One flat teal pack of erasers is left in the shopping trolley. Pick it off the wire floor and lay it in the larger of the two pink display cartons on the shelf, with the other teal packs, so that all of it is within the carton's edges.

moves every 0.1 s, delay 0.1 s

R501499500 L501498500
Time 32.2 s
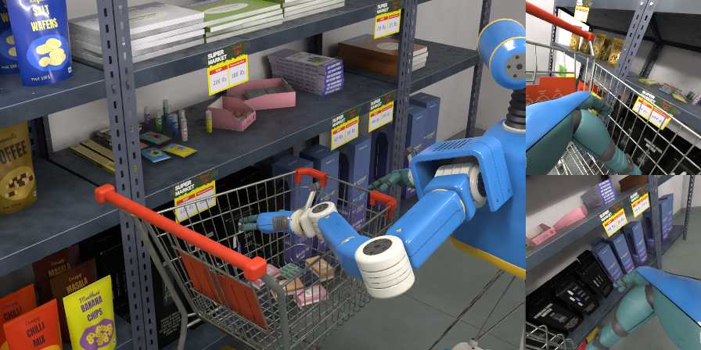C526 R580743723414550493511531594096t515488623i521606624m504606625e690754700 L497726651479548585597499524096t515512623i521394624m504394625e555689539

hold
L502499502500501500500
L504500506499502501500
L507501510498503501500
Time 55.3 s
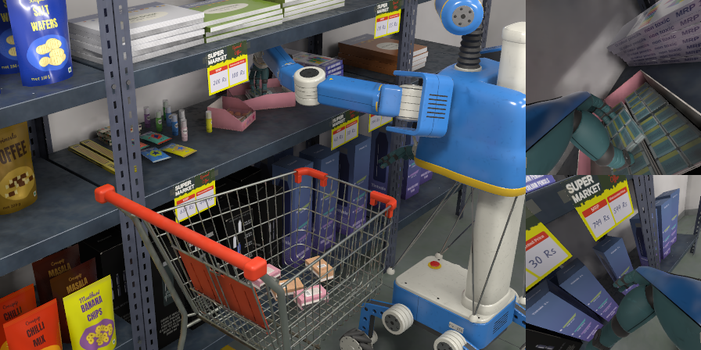C526 R605769828414550493511531594096t515488623i521606624m504606625e726749803 L495710865500600502537502407064t514495625i521416625m504416625e534673765

L501497498503500501500t501511500i500486500m500486500
L501495499503500501500t501513499i500488500
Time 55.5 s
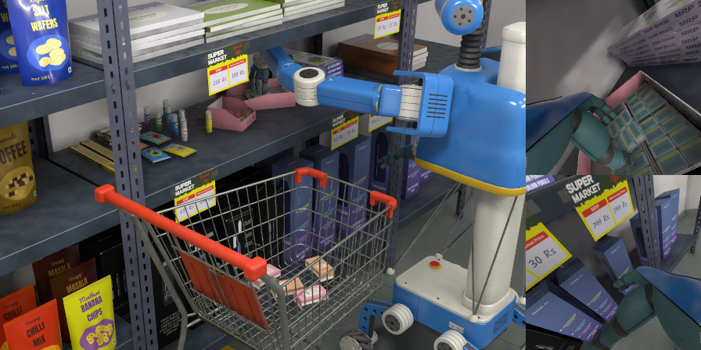C526 R605769828414550493511531594096t515488623i521606624m504606625e726749803 L495710865499600503537503407069t515497625i521413625m504414625e533673764

L500491499505500502500t500507499m500492500
L501488499508500503500t500499500
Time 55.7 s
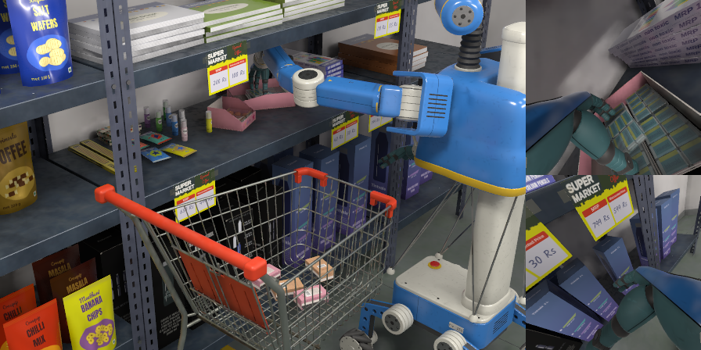C526 R605769828414550493511531594096t515488623i521606624m504606625e726749803 L495709865498600505537505407088t515506624i521403625m504403625e533673763

L501485497512500505500
L502482496515500506500
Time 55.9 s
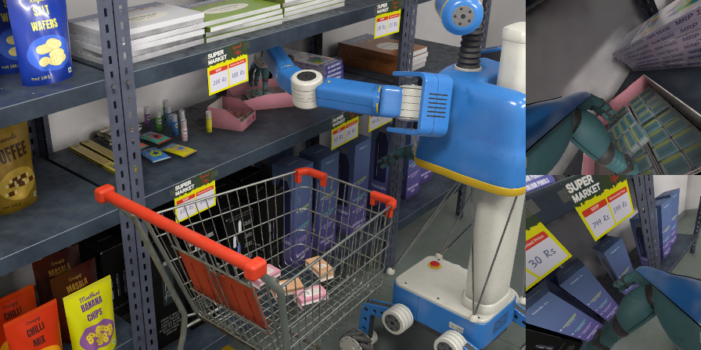C526 R605769828414550493511531594096t515488623i521606624m504606625e726749803 L495707865496599511536512408088t515506624i521403625m504403625e531674760

L503480493517500507500
L504479490519500507500
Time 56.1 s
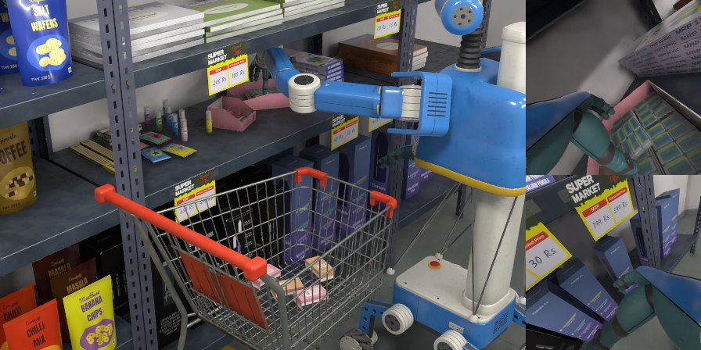C526 R605769828414550493511531594096t515488623i521606624m504606625e726749803 L495704865491597522536523410087t515504624i521403625m504403625e529675754

L506480486518500507500
L508481481517500506500
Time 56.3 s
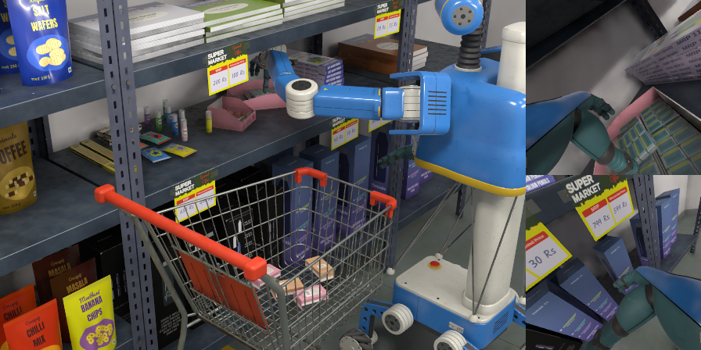C526 R605769828414550493511531594096t515488623i521606624m504606625e726749803 L496700863487593534534536414087t515504624i521403625m504403625e527677747

L512483475514500505500
L514486468511500504500
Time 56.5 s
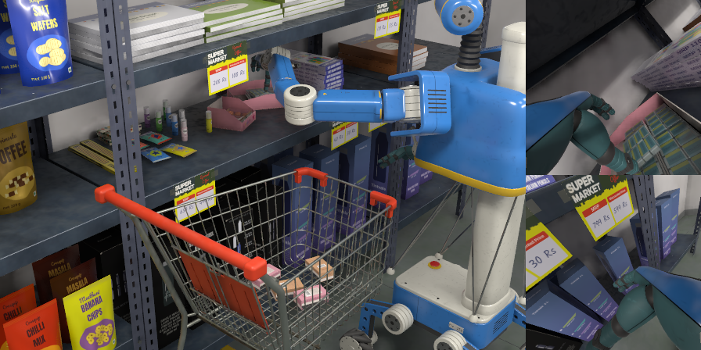C526 R605769828414550493511531594096t515488623i521606624m504606625e726749803 L497696860483588544533547418087t515504624i521403625m504403625e525678739

L516488461507500503500e499500452
L518491455e501494451
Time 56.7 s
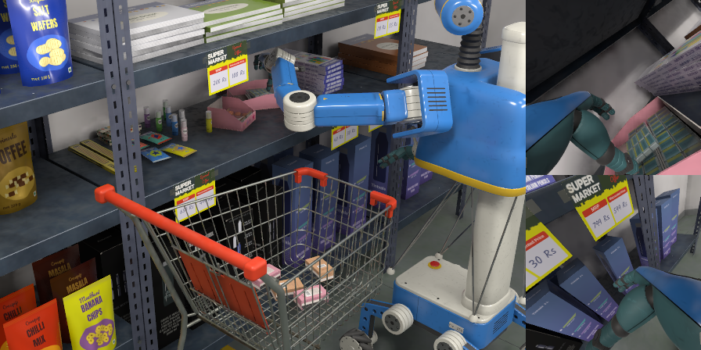C526 R605769828414550493511531594096t515488623i521606624m504606625e726749803 L500694853480584550532554422087t515504624i521403625m504403625e525680730

Re499501500 L521493450e505489448
L522496448e508486447
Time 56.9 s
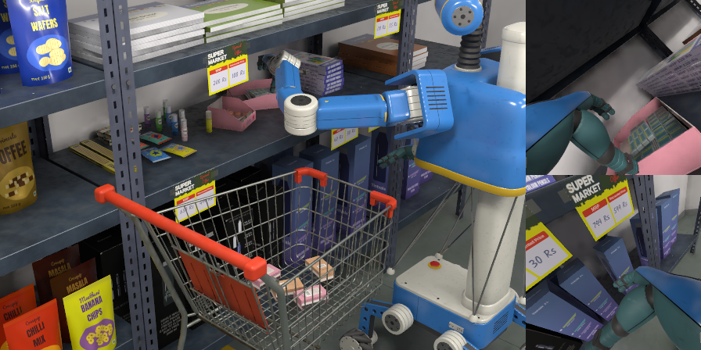C526 R605769828414550493511531594096t515488623i521606624m504606625e726749803 L503692844480583551531555423087t515504624i521403625m504403625e525679721

L520496452498501499500e510484452
Re500500500 L518498458e512483459
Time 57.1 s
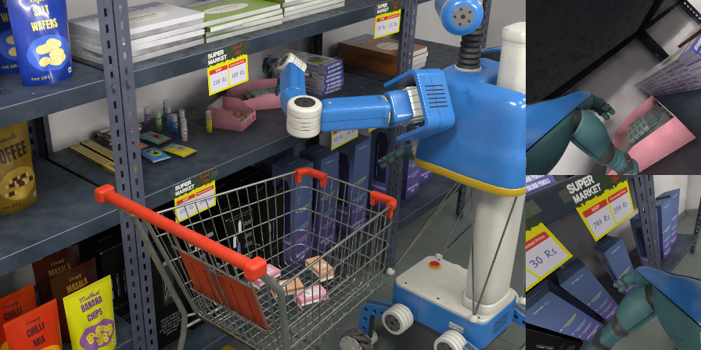C526 R605768828414550493511531594096t515488623i521606624m504606625e726749803 L507691834480583551531555423087t515504624i521403625m504403625e526677710

L514498467498500499500
L511499476
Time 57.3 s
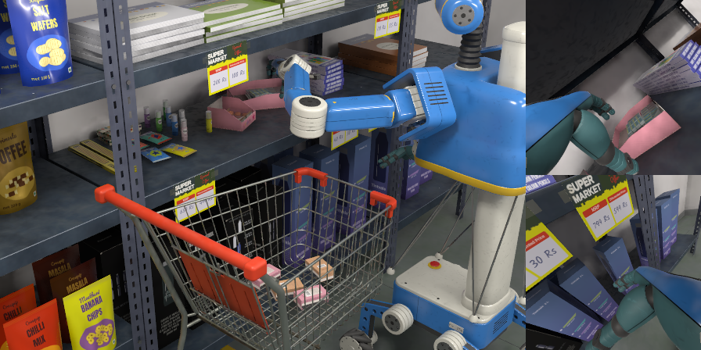C526 R605769828414550494511531594096t515488623i521606624m504606625e726748803 L510691826480584551531554422087t515504624i521403625m504403625e529673701

L506497487
L503498495
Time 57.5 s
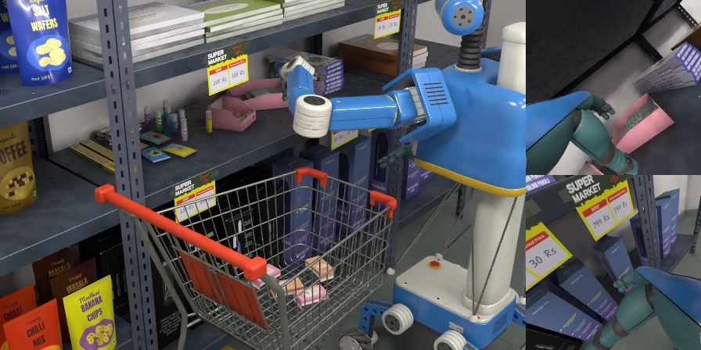C526 R605769828414550493511531594096t515488623i521606624m504606625e726749803 L512691822481584550532554422087t515504624i521403625m504403625e531671696

hold
hold
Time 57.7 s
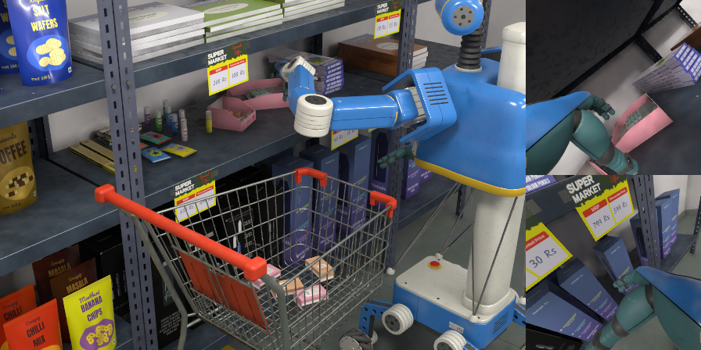C526 R605769828414550494511531594096t515488623i521606624m504606625e726749803 L512691821481585550532553422087t515504624i521403625m504403625e531670695

hold
hold
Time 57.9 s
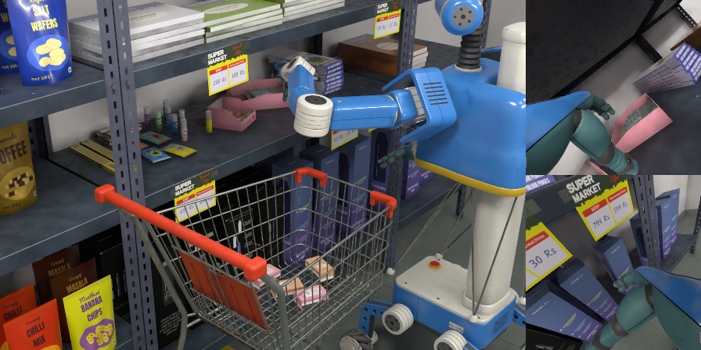C526 R605769828414550493511531594096t515488623i521606624m504606625e726749803 L512691821481585550532553421087t515504624i521403625m504403625e531670695

hold
hold
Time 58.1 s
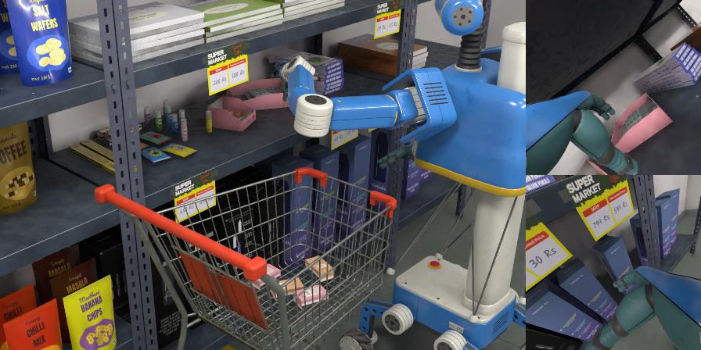C526 R605769828414550494511531594096t515488623i521606624m504606625e726749803 L512691821481585550532553421087t515504624i521403625m504403625e531670695

hold
hold
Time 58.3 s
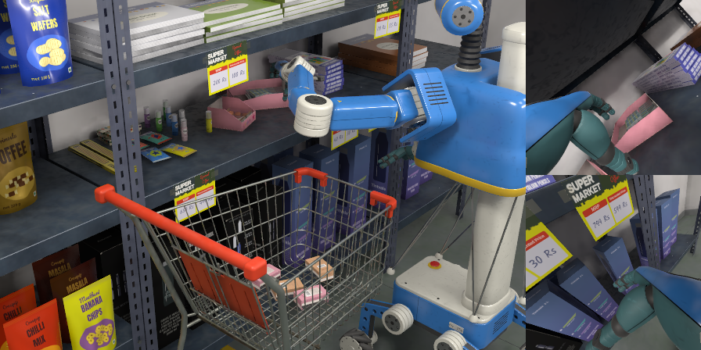C526 R605769828414550494511531594096t515488623i521606624m504606625e726749803 L512691821481585550532553421087t515504624i521403625m504403625e531670695

done
